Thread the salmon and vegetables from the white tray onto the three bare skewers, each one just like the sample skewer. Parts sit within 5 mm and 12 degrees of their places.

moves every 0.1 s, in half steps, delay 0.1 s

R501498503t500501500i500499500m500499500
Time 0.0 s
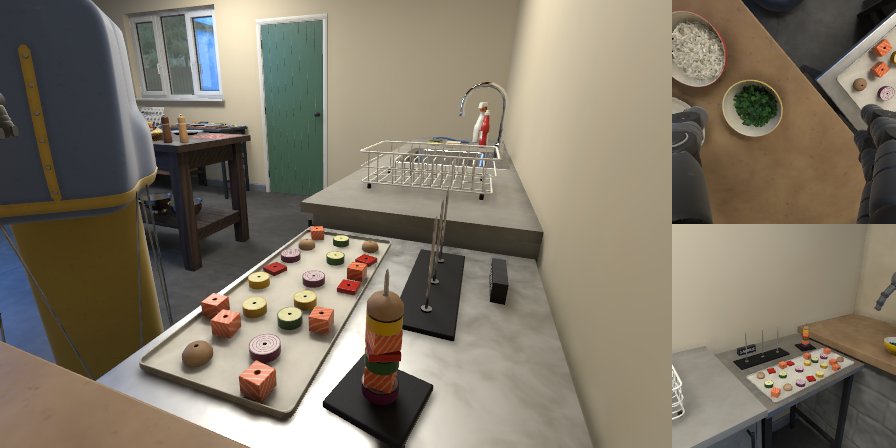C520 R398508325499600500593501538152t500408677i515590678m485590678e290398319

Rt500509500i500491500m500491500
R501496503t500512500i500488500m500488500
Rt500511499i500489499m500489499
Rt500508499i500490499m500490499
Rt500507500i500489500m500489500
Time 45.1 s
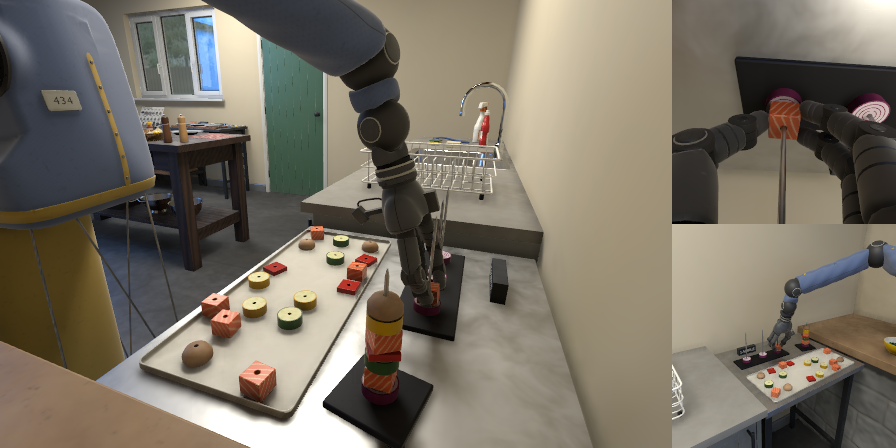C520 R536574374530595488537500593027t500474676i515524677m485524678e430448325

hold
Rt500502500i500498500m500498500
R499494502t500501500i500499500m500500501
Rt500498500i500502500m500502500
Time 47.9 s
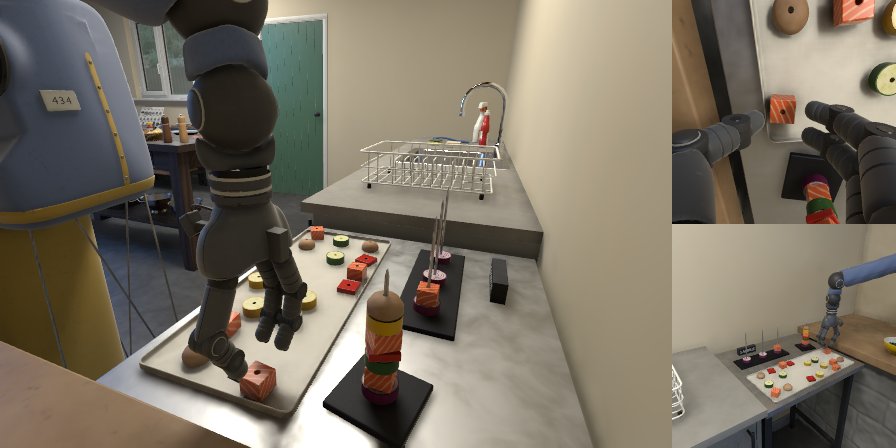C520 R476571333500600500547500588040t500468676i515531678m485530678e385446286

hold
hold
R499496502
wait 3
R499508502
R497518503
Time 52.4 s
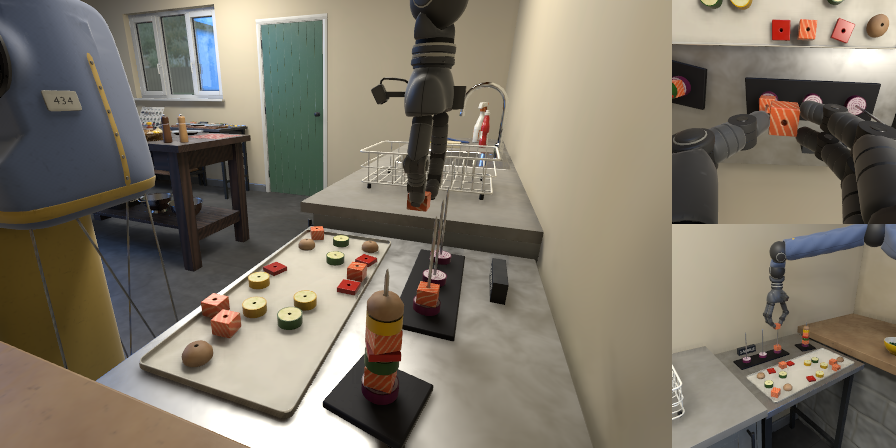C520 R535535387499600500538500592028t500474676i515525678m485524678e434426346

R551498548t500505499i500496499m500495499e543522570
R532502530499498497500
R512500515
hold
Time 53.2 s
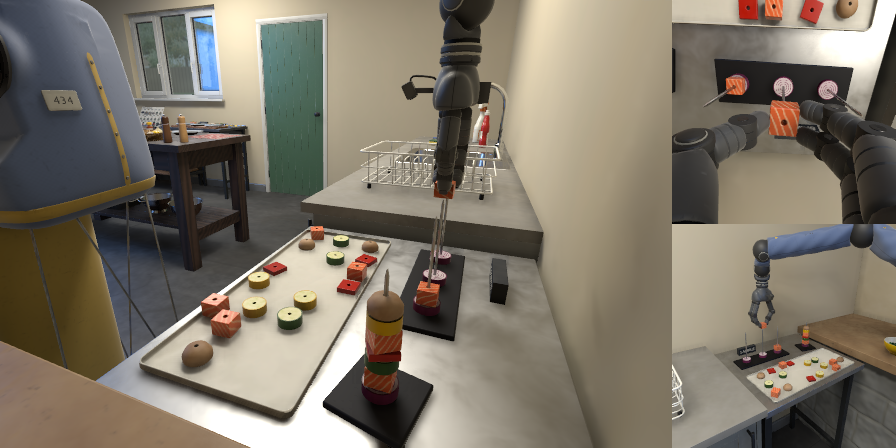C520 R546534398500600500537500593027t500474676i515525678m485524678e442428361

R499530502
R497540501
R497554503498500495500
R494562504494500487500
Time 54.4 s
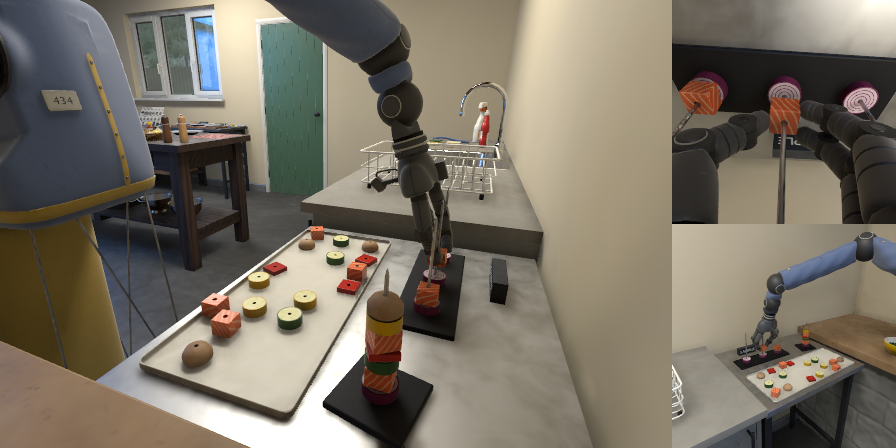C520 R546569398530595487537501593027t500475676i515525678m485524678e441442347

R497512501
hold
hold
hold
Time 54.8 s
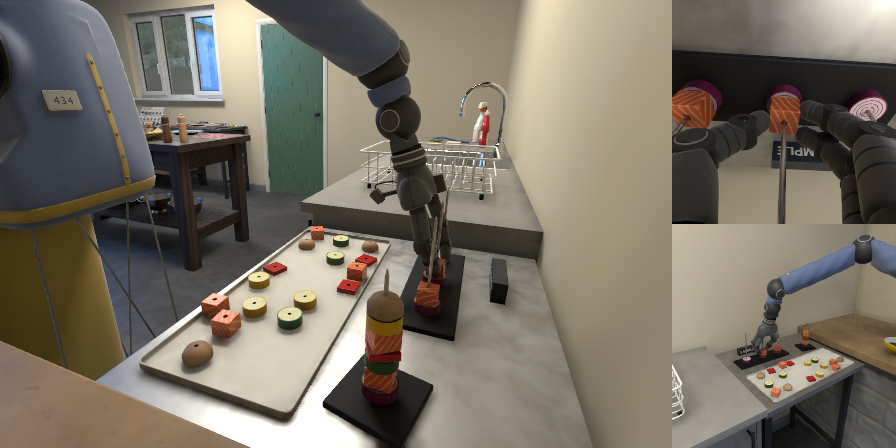C520 R546573398530594488537500593027t500475676i515525678m485524678e442444346

hold
Rt500502499i500498499m500498499
R499494502t500500501i500499500m500499500
Rt500498500i500502500m500502500
R499490504500496500500t500497500i500503500m500503500
R497478501501482503500t500497499i500504500m500504500
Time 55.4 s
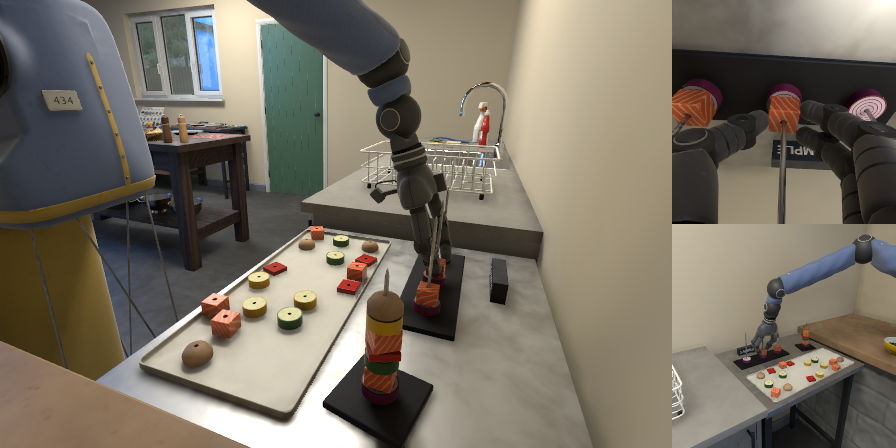C520 R546572398530595488536500593031t500472677i515526678m485525678e442443346

R495466502502466507500t500496500i500504500m500506500
R481466506502450511500e481476481
R466472513502440513500t500498500i500502500e480474480
R453482517502436513500e481478483
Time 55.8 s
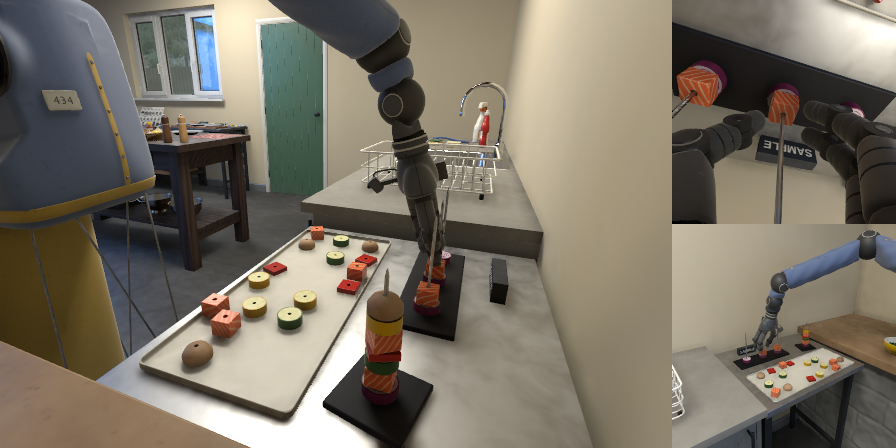C520 R542566399526597499503501600039t500469677i515530678m485531678e437437342

R444494520499436515500t500499500i500501500e486496480
R437498516497434516500e491510478
R431504516495434515500e492500487
R429506515493434513500e495484502
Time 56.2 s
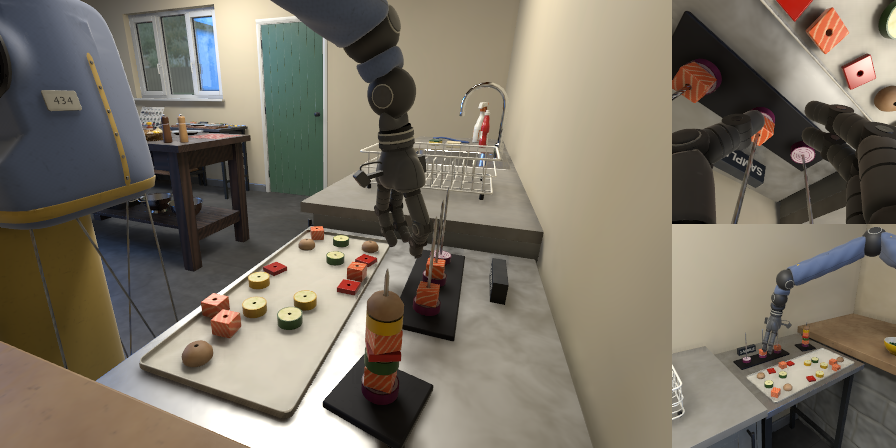C520 R528566402514599507455500589040t500468677i515531678m485531678e434435338

R429506515493434513500e499492504
R430504513491434514500e503502503
R435508511490436511500
R451516508488442509500e513496524
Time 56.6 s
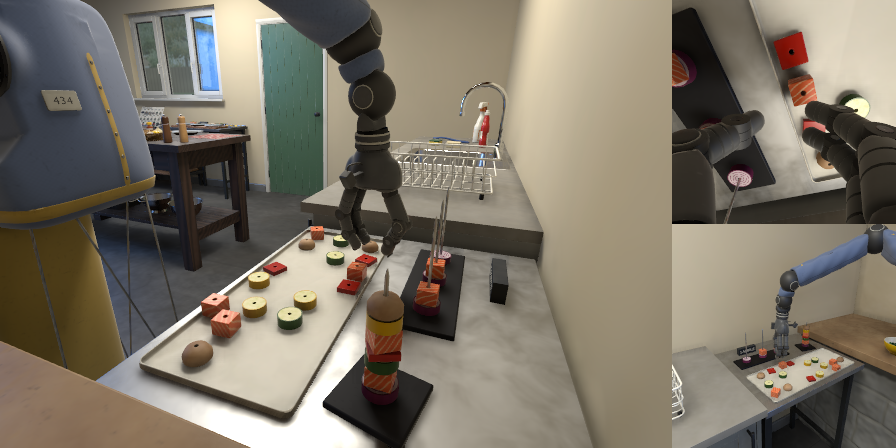C520 R513568404503600505418500557041t500468677i515531678m485531678e433432338

R470520506489454507500e519520517
R487514506494474504500e517530506
R495506502e508514503
R497498501e505506504
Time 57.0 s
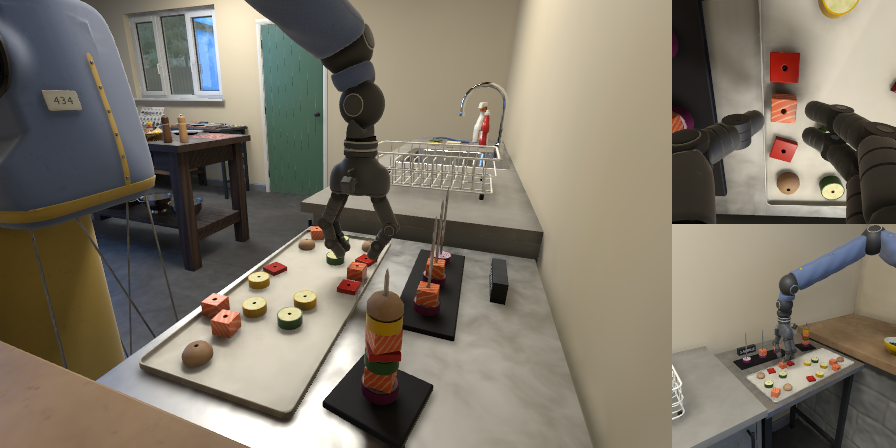C520 R510571405499600500407499538041t500468677i515531678m485531678e435434340

hold
R499498504
R499508504499500502500
R499518502
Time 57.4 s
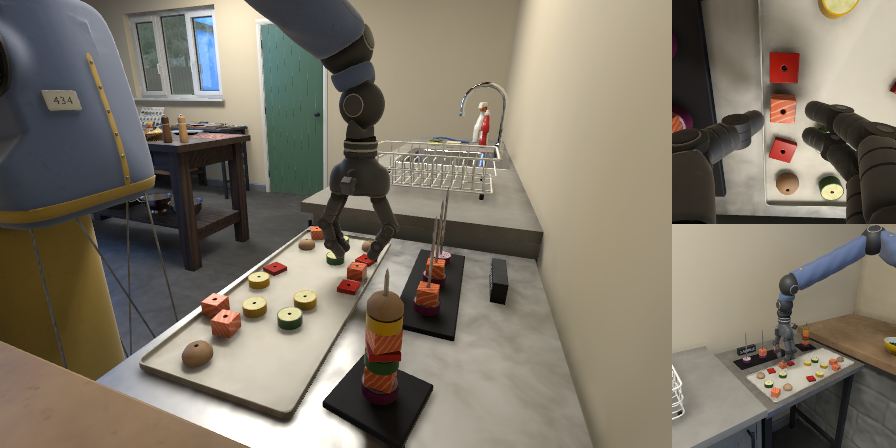C520 R509571405499600500407499538041t500468677i515531678m485531678e435434340

R499526502499500502500
R497528501
R497522503
R497514501498500499500
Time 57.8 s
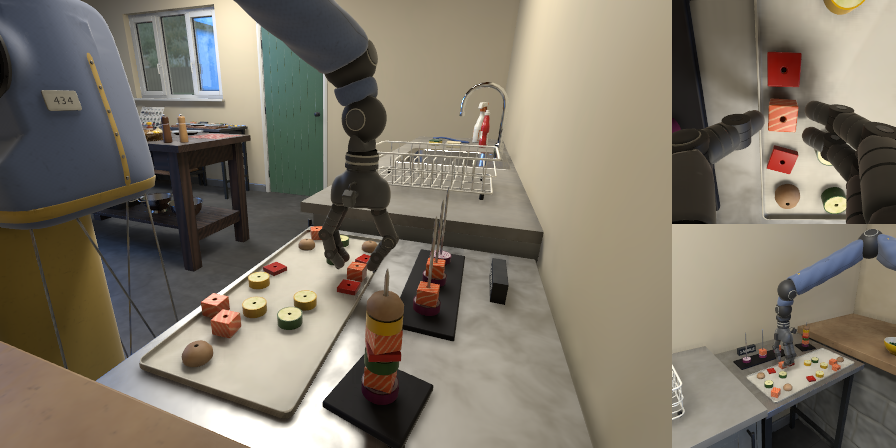C520 R509577405498600500407498538041t500468677i515531678m485531678e437438341

hold
R499500504
hold
hold
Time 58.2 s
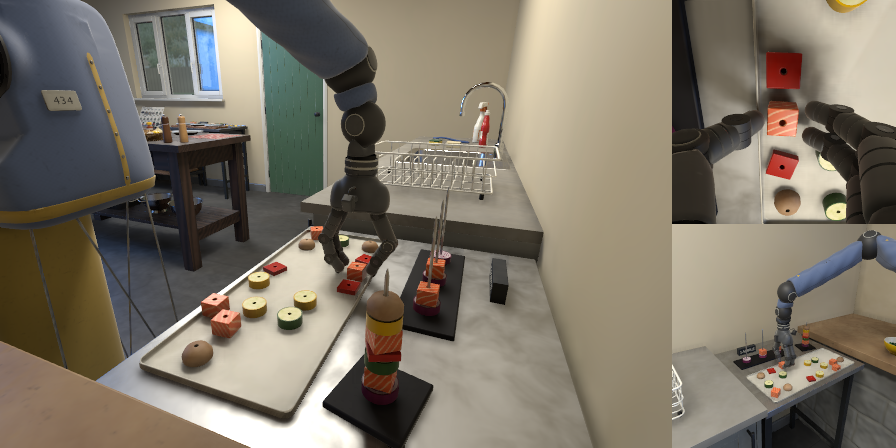C520 R509579405498600499407498538041t500468677i515531678m485531678e438439342

Rt500504500i500496500m500496500
Rt500505500i500495500m500495500
Rt500505500m500495500
Rt500505500i500495500m500495500
Rt500502500i500499500m500498500
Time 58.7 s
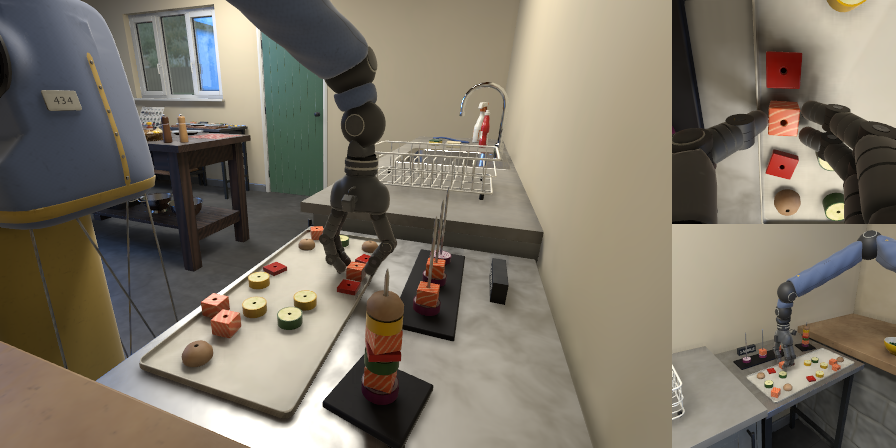C520 R509579405498600499407498538031t500473677i515526678m485527678e438439342

Rt500504499i500497499m500496499
R499494502t500505498i500496499
R499476502t500506498i500495499m500495499
R499454502500504500500
R505430504500526500500
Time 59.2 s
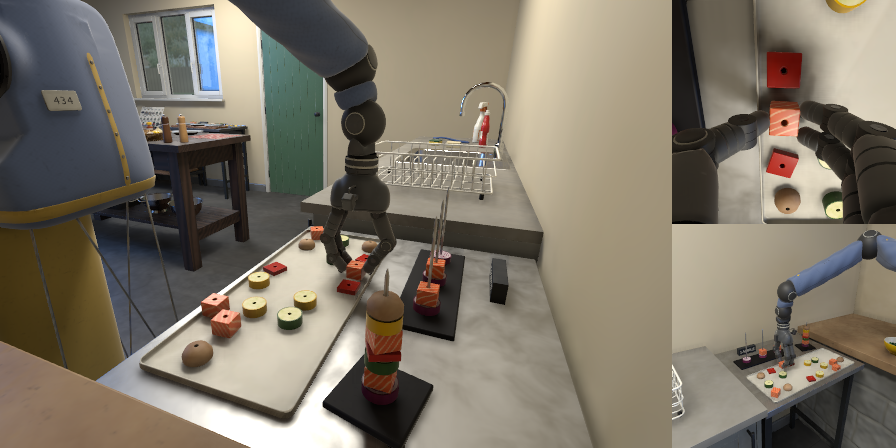C520 R509576405498600499407498538028t500475676i515525678m485525678e437437341

R514412507500550500500e490474503
R533412514500562500500e500478517
R550418520500566500500e511488529
R563424525500568500500e523496544
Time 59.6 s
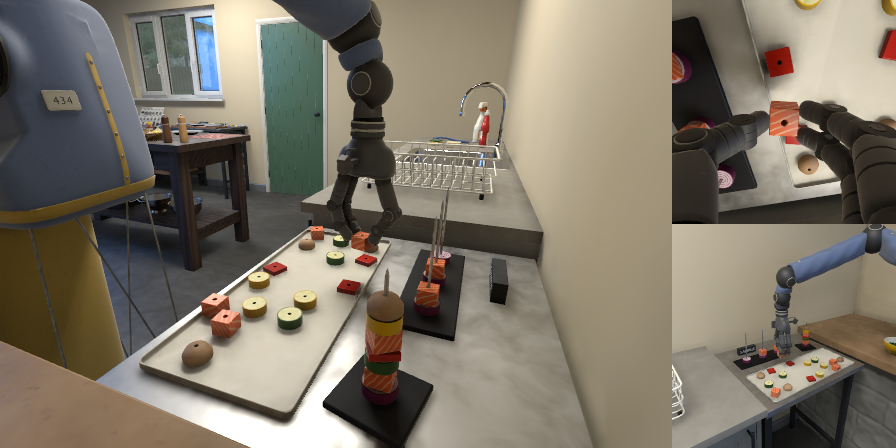C520 R515558407498600500428499569027t500475676i515524678m485524678e436431343

R571428527498566499500
R573430526498566499500
R573430528498566499500e529492574
R573438526498566499500e530484589
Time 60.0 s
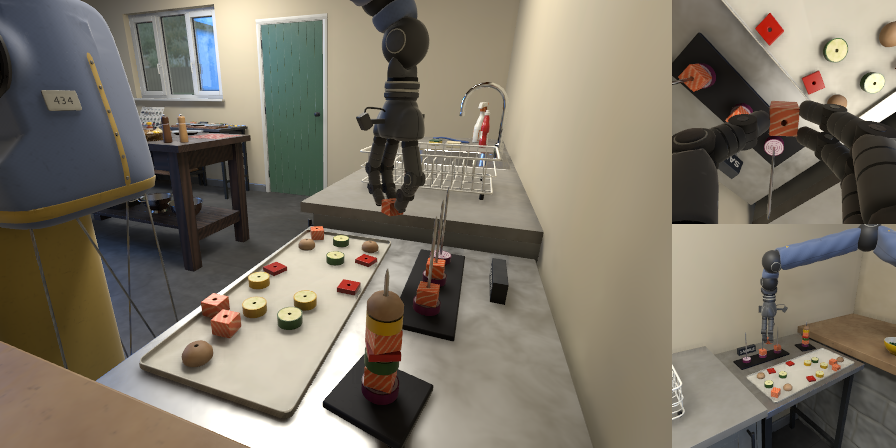C520 R528545411498600501464499593027t500475676i515524678m485524678e440431352

R578448530498566499500e534498597
R580470531498562499500e537512604
R581486529499558497500e541528606
R564496523499546497500e534536584
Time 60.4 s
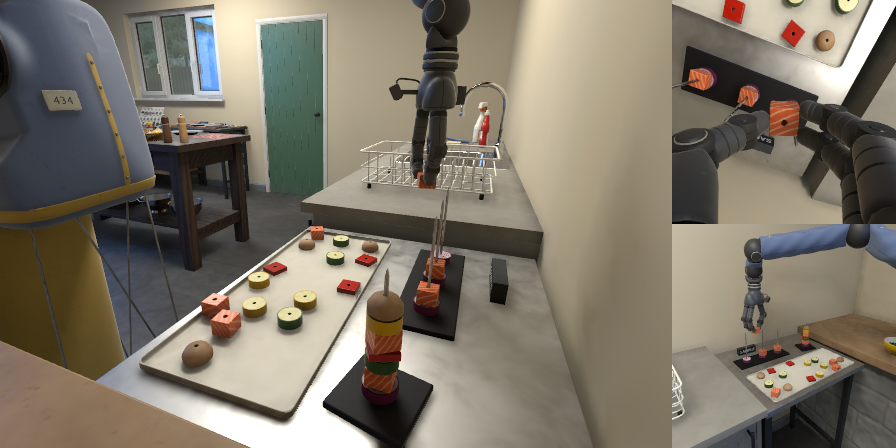C520 R548534418498600501518500598027t500475676i515524678m485524678e448430378

R541502517499530497500e526536558
R518498509499514497500e516524533
hold
hold
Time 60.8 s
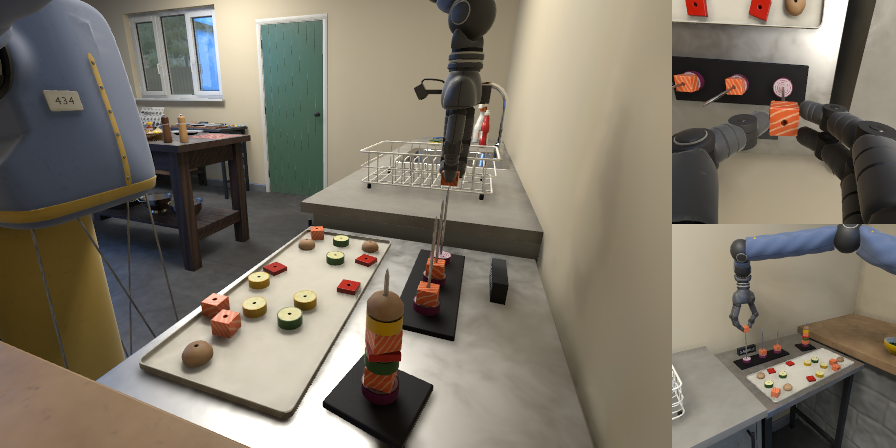C520 R556535421499600501537500593027t500475676i515524678m485524678e451434385

hold
hold
hold
R497500503
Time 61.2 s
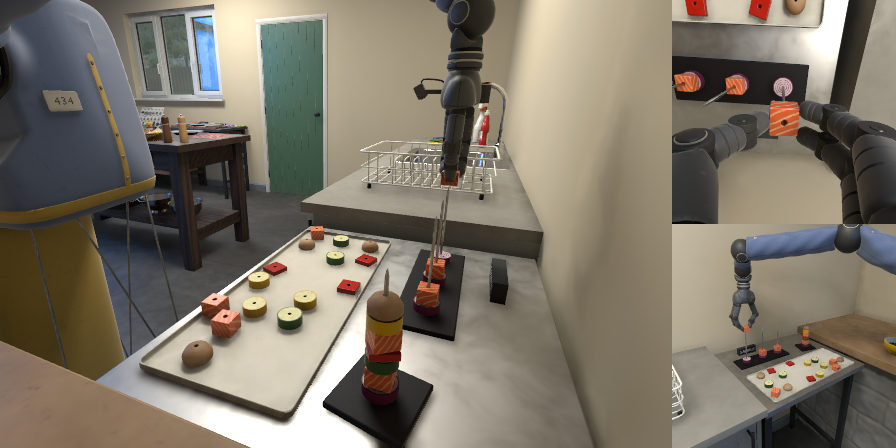C520 R556535421499600501537500593027t500475676i515524678m485524678e451434385

hold
hold
R497498501
hold
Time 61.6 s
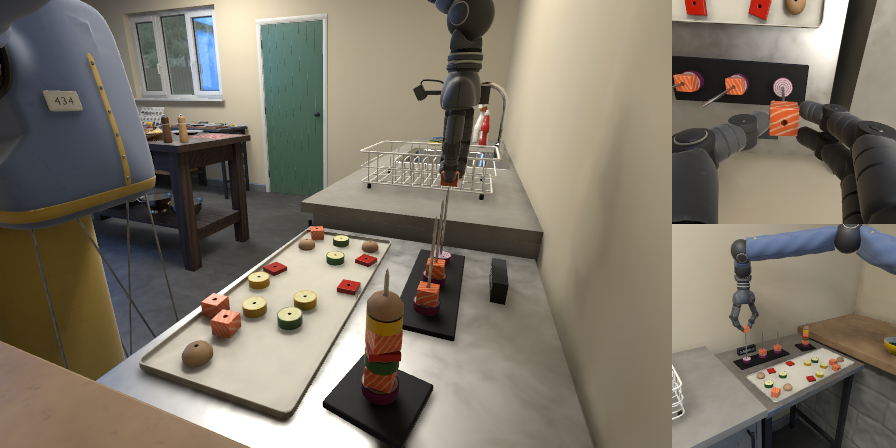C520 R556535421499600501537500593027t500475676i515524678m485524678e451434384

hold
R497506503
R497516503
R497530501
R499540502498502499500
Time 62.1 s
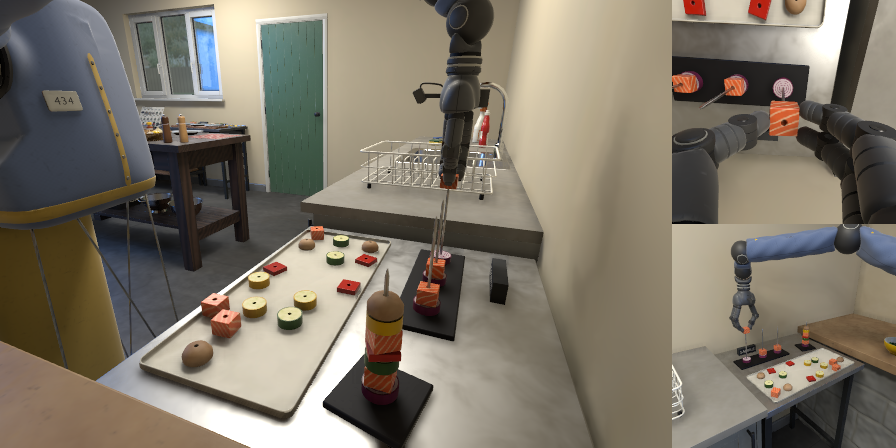C520 R556538421499600501537500593027t500475676i515524678m485524678e451436383

R497552503496502494500
R495562502495500485500
R493564502492500476500
R492562504487500470500
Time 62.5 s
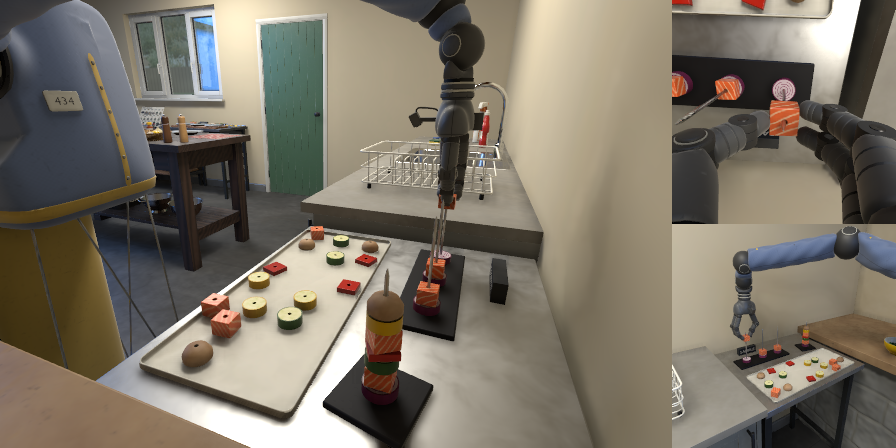C520 R555549421504600498537501593027t500475676i515524678m485524678e452440378

R492562506487500466500e493512455
R491564507487498466500
R494558504491498478500
R497554503497500490500
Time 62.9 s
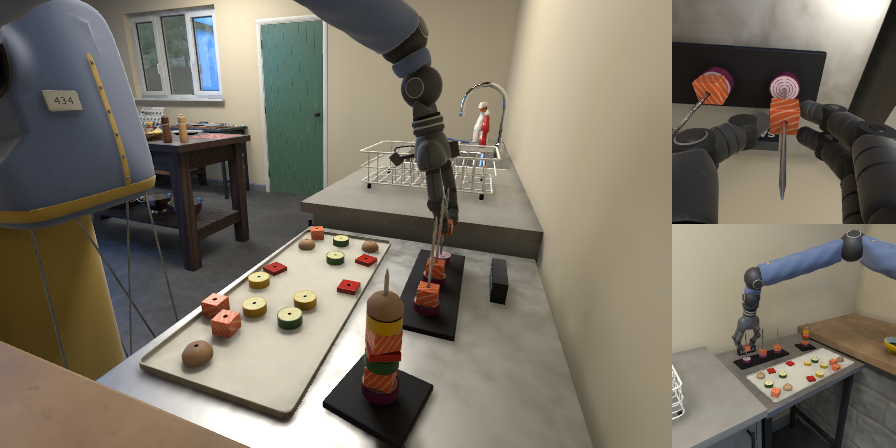C520 R555564421529595488537501593027t500475676i515524678m485524678e450444367

R499540504
R497526503
R497510501
hold
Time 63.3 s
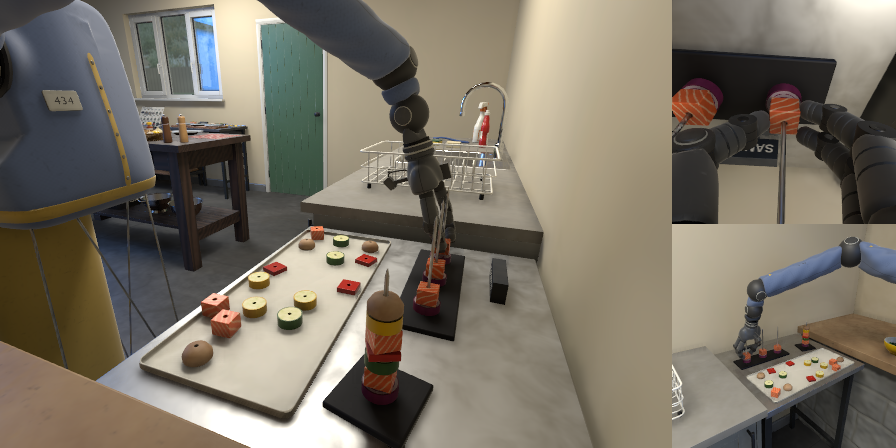C520 R555572421530594488537500593027t500475676i515524678m485524678e451448366

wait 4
R497496501
hold
hold
Rt500502499i500498499m500497499
R499494502t500499500i500499500m500499500
Rt500498500i500501500m500502500
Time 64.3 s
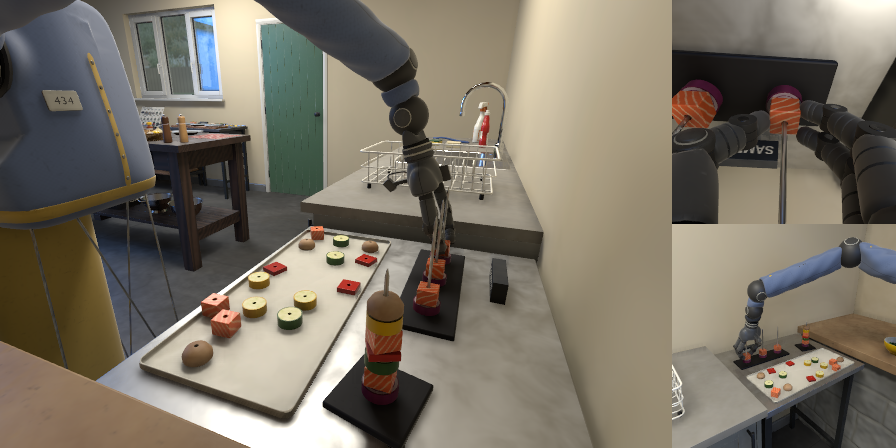C520 R555573421531594488537500593028t500475676i515525678m485525678e451448366

R497490503t500497500i500503500m500503500
R497480503t500497500i500504500m500504500
R497468503t500494500i500507500m500507500e498486506
R481466510e495480502
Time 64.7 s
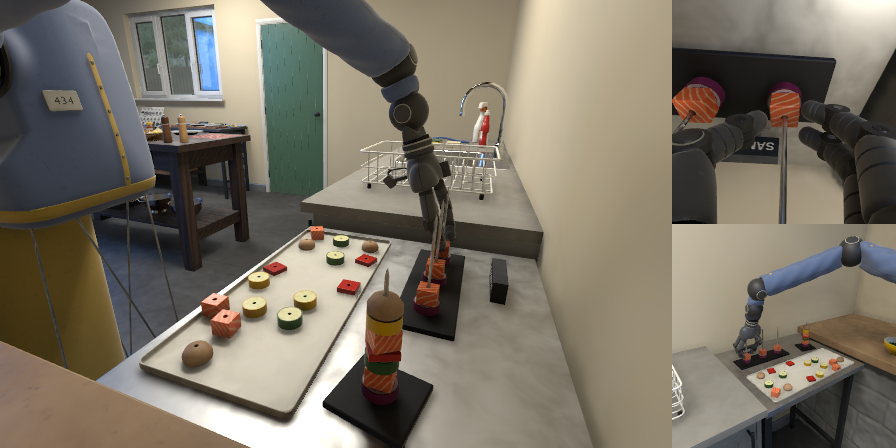C520 R554569421531594488537500593037t500470676i515529678m485529679e450445366

R462472518t500496500e492480493
R435482528e490482486
R414490538499504502500e490486486
R406500543502518507500e498496499
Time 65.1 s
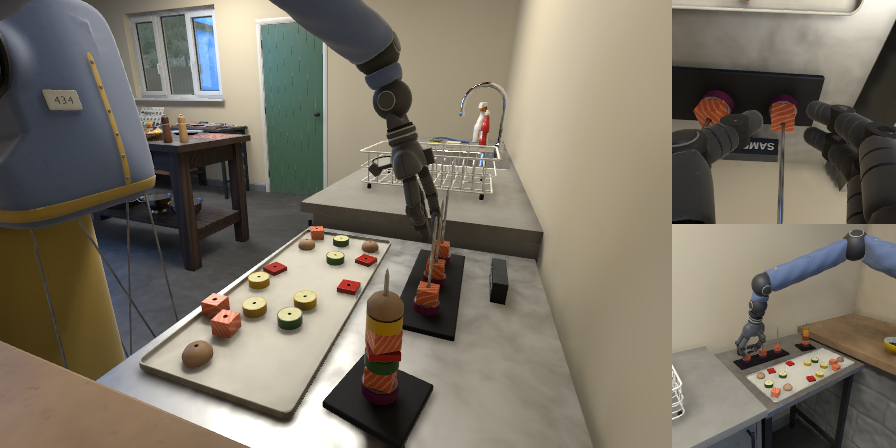C520 R544565425531594487537500593044t500466676i515533678m485533679e448441364

R411502547506534513500e507506515
R414504550511548517500e513518522
R416506551512558519500e511510527
R417506549515562518500e507502522
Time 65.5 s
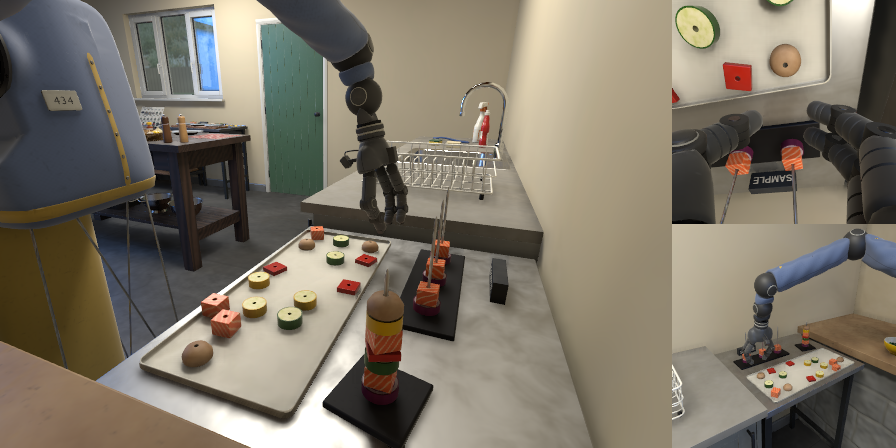C520 R523566435517598486566499576044t500466676i515533678m485533679e449440366

R417504549517562517500e506514502
R417504547518560515500e504534476
R426508542519556513500e503546463
R448516528516546510500e503550463
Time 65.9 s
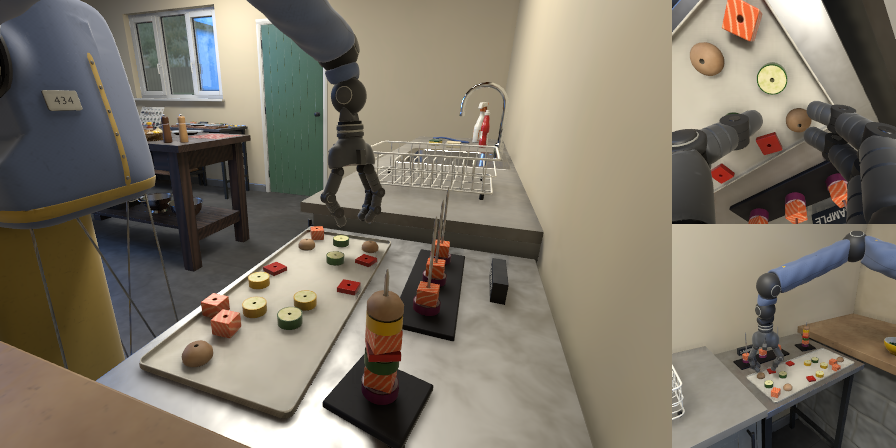C520 R505567445503600494592499540044t500466676i515533678m485533679e449444362

R471522517513534507500e502542471
R488516509507520505500e502528484
hold
R499498504
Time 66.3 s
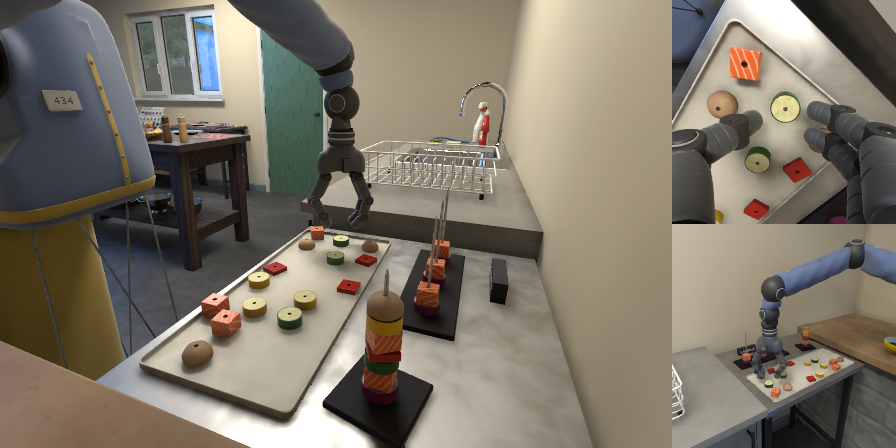C520 R501571447499600500597501525044t500466676i515533678m485533679e449450358

hold
R499500502
R499512502
R499524502
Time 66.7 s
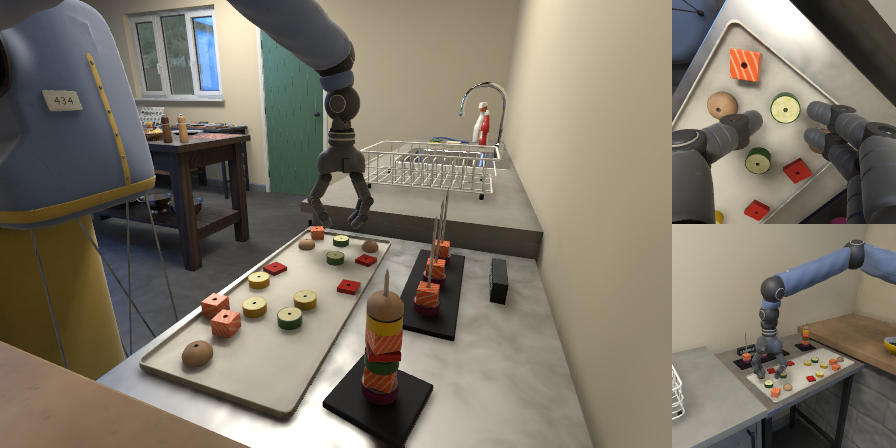C520 R501571447499600500597501525044t500466676i515533678m485533679e449450359

R499532502
R497536503
R497530503
R499520504
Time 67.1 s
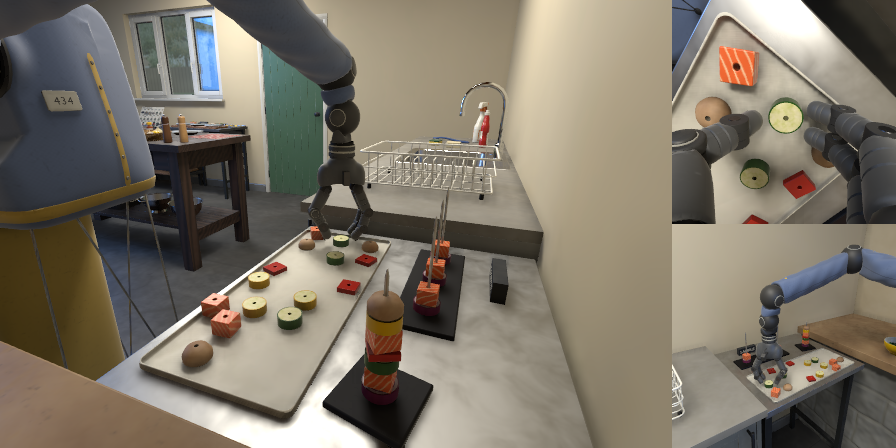C520 R501579447499600500597501525044t500466676i515533678m485533679e450454359

R499508504
hold
hold
Rt500504500i500496500m500495499
Ri500495500m500494499
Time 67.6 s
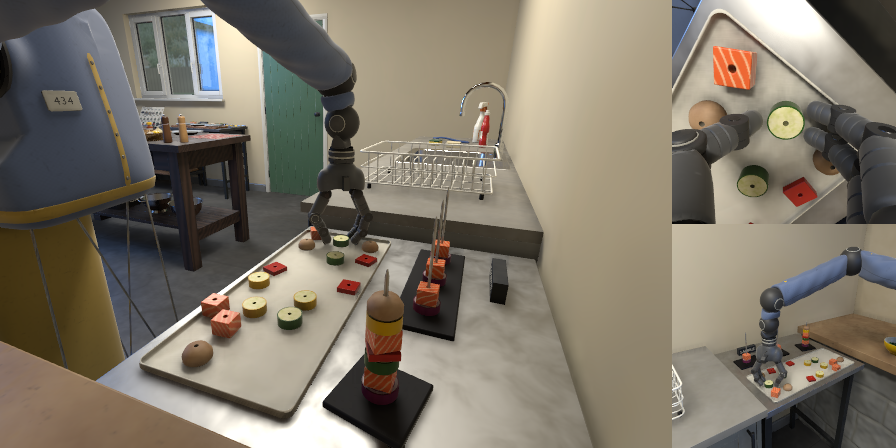C520 R501581447499600500597501525043t500467676i515532678m485532678e451457359

Rt500504500i500495500m500494500
Rt500504500i500495500m500495500
Rt500504500i500495500m500495500
Rt500501500m500499500
